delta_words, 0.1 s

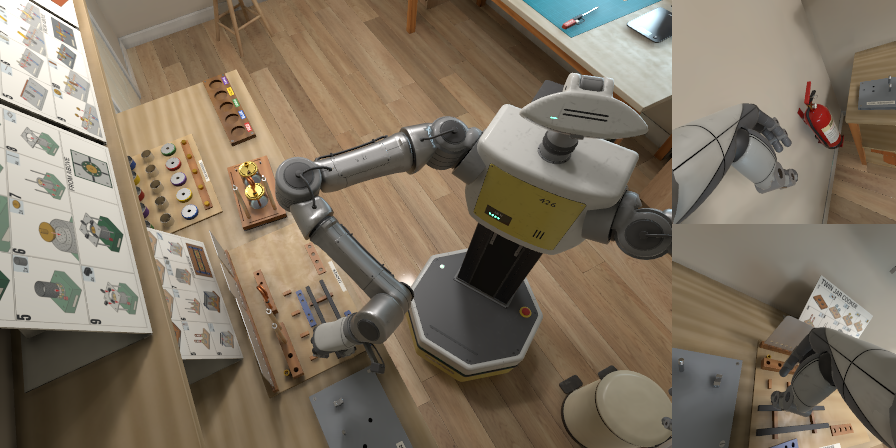R -93 1035 264, 1 100 1, -100 1 0, 14, tips 15 28 134, 17 70 135, 7 47 80, -10 43 71. L 495 807 107, 0 100 0, 34 0 94, 35, tips 14 -25 134, 26 -77 136, 7 -77 135, -11 -43 71. Base. Camera 2061, -7 85 52, 100 8 0

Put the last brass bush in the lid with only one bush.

R left 21 down 15 cw 9 close 11t501510498i501491497m500499499r499500499 L right 0 tipaway 0 close 1t499500500i500501500r500500500 B500500500
